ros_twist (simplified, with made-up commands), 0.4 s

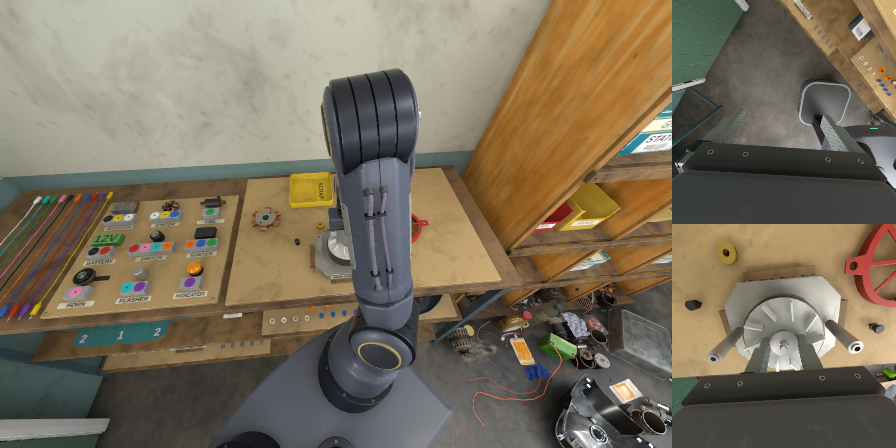R 320 -370 115, 0 0 -100, -60 -80 0, 39. L 326 440 327, 0 0 -100, 0 -100 0, 110. Base. Head -43 52. Camera 27 -51 739, 45 -42 -79, -68 -73 0

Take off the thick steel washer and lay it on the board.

right_twist: {linear: {x: 0.001, y: 0.001, z: 0.031}, angular: {x: 0.00, y: 0.00, z: 0.00}}
right_gripper: {position: 0.029}
left_twist: {linear: {x: 0.001, y: 0.000, z: 0.000}, angular: {x: 0.00, y: 0.00, z: 0.00}}
left_gripper: {position: 0.110}
cmd_vel: {linear: {x: 0.000, y: 0.000}, angular: {z: 0.000}}
head: {pan: 0.00, tilt: 0.00}
